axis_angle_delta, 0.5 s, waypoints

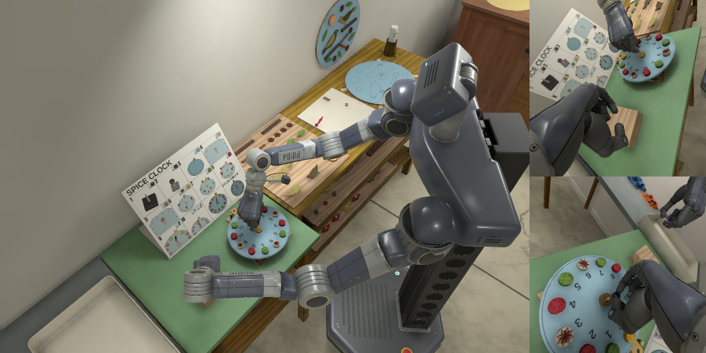R 529 -25 86, 0 0 -100, 22 98 0, 3, tips 18 34 106, 18 58 108, 6 45 63, -10 43 56, -22 42 51. L 616 220 157, 0 0 -100, -14 99 0, 9, tips 17 -30 106, 18 -64 108, 7 -44 74, -10 -40 66, -21 -39 60. Base. Camera 353 738 1296, 11 -62 -77, -99 -9 -7

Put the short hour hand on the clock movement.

right position: 0.0 0.0 -1.7; rotation: 0.03 0.03 1.00 0.3; gripper: 0.0; thumb: 0.0 0.5 -0.2; index: 0.1 -0.6 -0.3; middle: 0.0 -0.1 0.0; ring: 0.0 0.0 0.0; little: 0.1 -0.1 0.1
left position: 0.0 0.0 0.0; rotation: 1.00 0.01 -0.01 0.1; gripper: 0.9; thumb: 0.0 0.0 0.0; index: 0.0 0.0 0.0; middle: 0.0 0.0 0.0; ring: 0.0 0.0 0.0; little: 0.0 0.0 0.0
base: 0.0 0.0 0.0
